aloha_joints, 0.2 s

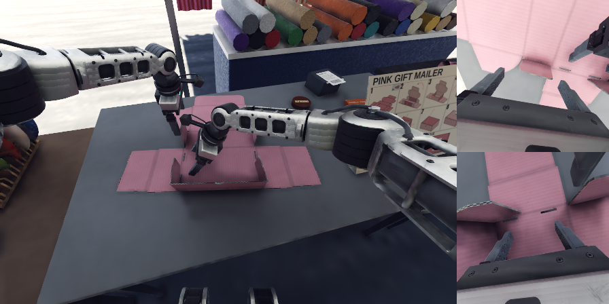R joints 70 5 -95 62 95 -50 -41, 480 112 37, -1 51 -86, 100 3 0, 85. L joints 89 21 -106 56 93 -70 -52, 603 168 109, 13 1 -99, -99 -3 -13, 109. Torso joints 425. Base. Head 0 50. Camera 117 0 513, 64 0 -77, 0 -100 0
[1.545, 0.360, -1.853, 0.982, 1.629, -1.213, -0.905, 0.99, 1.223, 0.081, -1.659, 1.087, 1.665, -0.869, -0.714, 0.77, 0.425, 0.000, 0.000, 0.000, 0.001, 0.874]

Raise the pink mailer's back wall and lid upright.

[1.503, 0.351, -1.855, 0.960, 1.610, -1.180, -0.909, 0.99, 1.195, 0.055, -1.660, 1.045, 1.659, -0.857, -0.738, 0.77, 0.425, 0.000, 0.000, 0.000, 0.001, 0.874]
